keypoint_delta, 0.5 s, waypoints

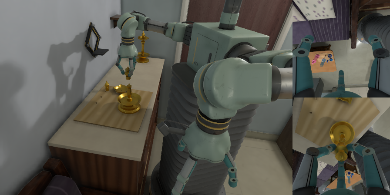R -77 395 865, 0 100 0, 100 0 -9, 32, tips 0 -24 147, 21 12 147, -20 12 146. L 134 372 265, 0 100 0, -27 0 96, 142, tips 0 82 147, 71 -41 147, -71 -41 147. Base. Camera 624, 2 53 85, 100 -5 0

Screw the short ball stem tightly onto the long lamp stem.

R503511500529499467475499530t500518492i479486488m519489490 L500500500499500500499500500 B500500500
